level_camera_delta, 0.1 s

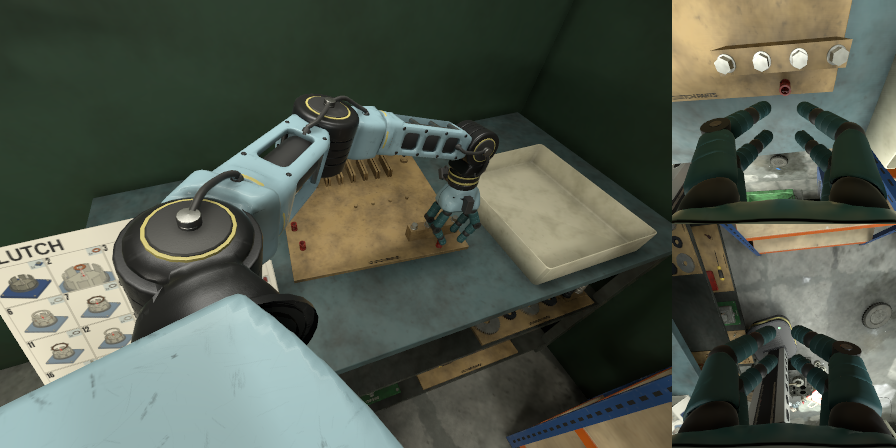R 459 367 -101, 0 100 0, 25 0 -97, 15, tips 19 -16 131, 19 15 131, -19 16 131, -19 -16 131. L 256 558 460, 2 99 -17, 99 0 14, 26, tips 18 21 131, 19 -21 131, -19 -21 131, -19 21 131. Base. Head 58 49. Camera 641, 0 75 66, 100 0 0

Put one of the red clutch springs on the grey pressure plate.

R500500500t500500500i500500500r500500500 L500518501500500500499t500500500i500500500m500500500r500500500 E499500
